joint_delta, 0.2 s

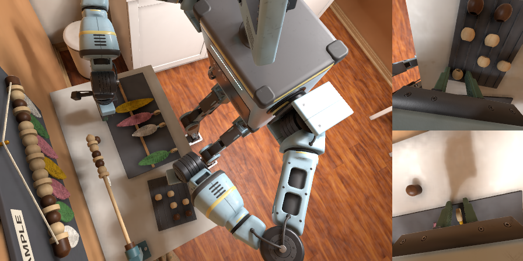R joints 122 33 -124 104 -100 57 -98, 504 -174 19, 17 0 -99, -12 -99 -2, 26. L joints 109 46 -109 126 -105 74 -23, 372 187 23, -1 1 -100, 96 -27 -1, 36. Torso joints 435. Base. Camera 549 265 919, -34 -22 -92, -84 51 19

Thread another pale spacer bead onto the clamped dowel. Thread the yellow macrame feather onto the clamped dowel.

R500500500500500500500474 L500500500500500500500464
